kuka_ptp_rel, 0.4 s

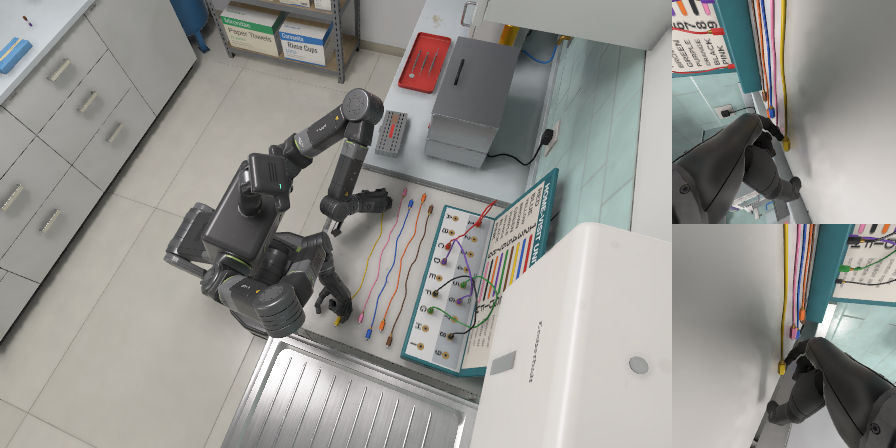R joints 149 11 -120 132 -91 106 -93, 402 -180 18, -6 -82 -57, 100 -2 -7, 41, tips 15 8 122, 15 85 122, 7 43 74, -10 40 66, -21 39 60. L joints 149 27 -125 140 78 -108 80, 406 257 18, -6 82 -57, -100 -3 7, 41, tips 15 -8 122, 15 -85 122, 6 -43 74, -10 -40 66, -21 -39 59. Torso joints 114. Base. Camera 589 -397 1222, -21 38 -90, 93 36 -7

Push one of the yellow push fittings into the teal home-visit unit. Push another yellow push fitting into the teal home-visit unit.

R: PTP_REL {A1 -1.19, A2 1.00, A3 -1.61, A4 -3.01, A5 0.93, A6 0.30, A7 -1.57}
R: GRIP(34.9)
R: SET_thumb({thumb_x -1.3, thumb_y -1.3, thumb_z -12.9})
R: SET_index({index_x -0.7, index_y -1.0, index_z -15.8})
R: SET_middle({middle_x -1.0, middle_y 0.0, middle_z 1.0})
R: SET_ring({ring_x 0.0, ring_y 0.0, ring_z 1.0})
R: SET_little({little_x -0.5, little_y 0.0, little_z 0.4})
L: PTP_REL {A1 -0.94, A2 1.00, A3 -1.03, A4 -3.11, A5 0.87, A6 0.11, A7 -1.47}
L: GRIP(35.0)
L: SET_thumb({thumb_x -1.3, thumb_y 1.3, thumb_z -13.0})
L: SET_index({index_x -0.7, index_y 1.1, index_z -16.1})
L: SET_middle({middle_x 0.0, middle_y 0.0, middle_z 2.0})
L: SET_ring({ring_x 0.1, ring_y 0.6, ring_z 1.2})
L: SET_little({little_x 0.0, little_y 1.0, little_z 1.0})
